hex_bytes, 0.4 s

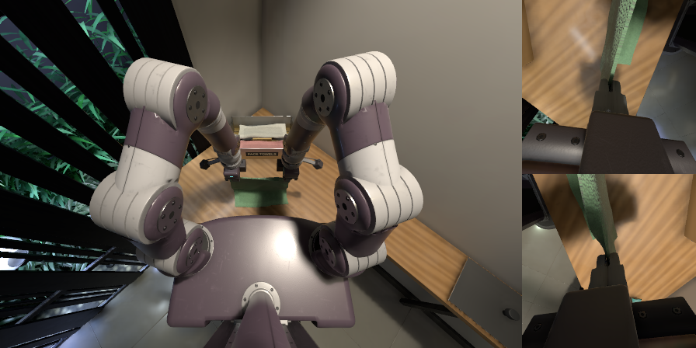R 100 675 329, 0 100 0, 0 0 100, 5. L -97 674 327, 0 100 0, -1 0 -100, 3. Base. Head 0 63. Camera 1658, 0 89 45, 100 0 0

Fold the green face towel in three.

8019D999E800800800FFF7FD62B99D800800800F81800800800800800
